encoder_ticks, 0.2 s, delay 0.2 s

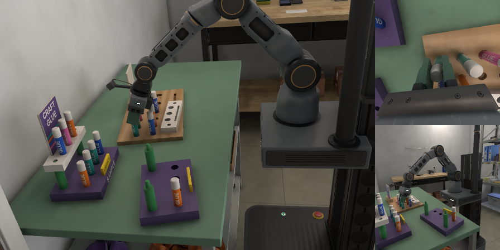R joints -8 34 96 3 26 -6, 615 80 83, 39 8 -92, 19 -98 0, 20. Torso joints 465. Base. Camera 197 1151 678, 18 -85 -49, -98 -15 -10
1960,2440,3140,2082,2347,1981,20,465,0,0,2048

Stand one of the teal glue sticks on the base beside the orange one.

1926,2337,3194,2080,2396,1981,17,465,0,0,2048
